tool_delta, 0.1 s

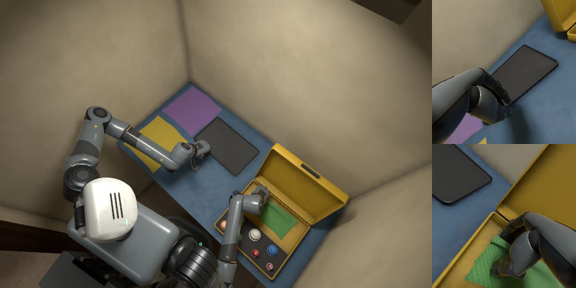R 195 1235 291, -5 100 -6, 66 8 75, 43, tips 17 16 124, 27 80 125, 6 72 123, -13 40 67. L -62 1156 477, -3 100 4, -74 0 -68, 5, tips 17 -36 124, 24 -58 125, 6 -57 124, -13 -40 67. Camera 1261, 0 91 42, 100 0 0

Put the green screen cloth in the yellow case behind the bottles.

R500503495501500500506t500500500i500500501m500514501r500500500 L500498501500500500499t500500500i500500500m500500500r500500501
